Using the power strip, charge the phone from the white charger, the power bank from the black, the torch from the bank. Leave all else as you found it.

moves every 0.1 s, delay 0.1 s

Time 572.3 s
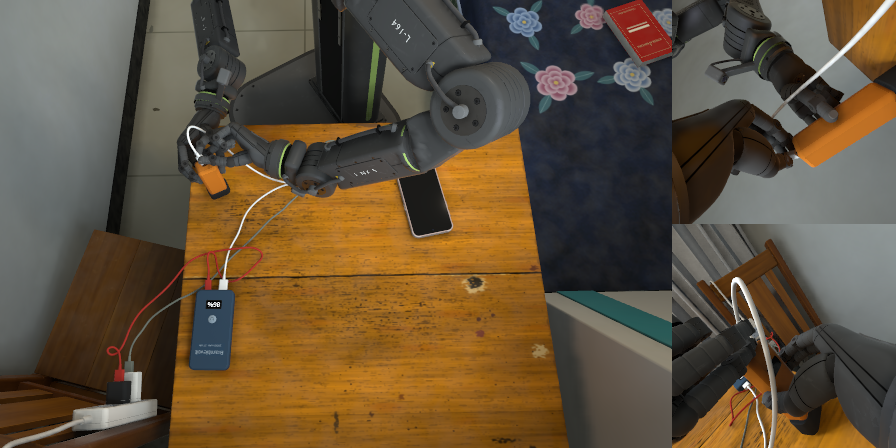C571 R443704341540526412409498458030t514517604i520560605m506559605r492536547l482535543e431699462 L445689341406510467533507406000t507464603i520457605m505451605r491464547l482465543e543629328

Rm499491496 Lt514462473
hold
Rt499515497m499491497 L501504498501500499500
L502504498502500500500e496498496
L502504497503500500500e494498495
Rt499513497i499495499m500492497 L502503497504499501500t515462473m498524485e493498495
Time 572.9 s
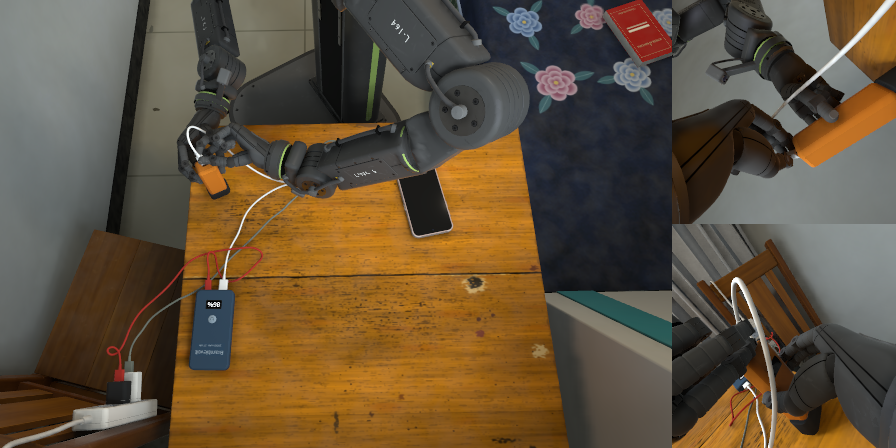C571 R443704341540526412409498458029t513517605i520560605m505559605r492536547l482535543e431699462 L445689341406510468533509406000t507464603i520457605m505451605r491464547l482465543e543629327

Rt499511497i499496499m500493497 L502503497505499501500t511462474i495519489m499522487
Rt499509498m500494498 L502503497505499501500
Ri500497499 L502503497505500501500
Rt499512498i500496500m499493498 L502502497504500501500
Rt499516497i500494499m499491497
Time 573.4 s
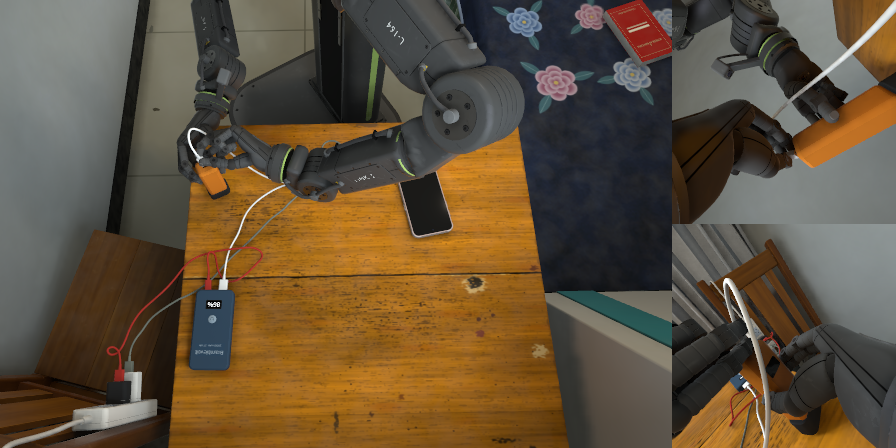C571 R443704341540526412409498458030t513517604i520560605m506559605r492536547l482535543e431699462 L445689340406510469533516407000t506464603i519456605m504451605r491464547l482465543e541629326

Rt499516496i499493499
Rt499513497i499495499m500492497 L501503499500499500500
Rt499510498i499496499m500493498
Rt499507498i500497499m500495498
Rt499506499i500498500m499496499r500499501l500499501
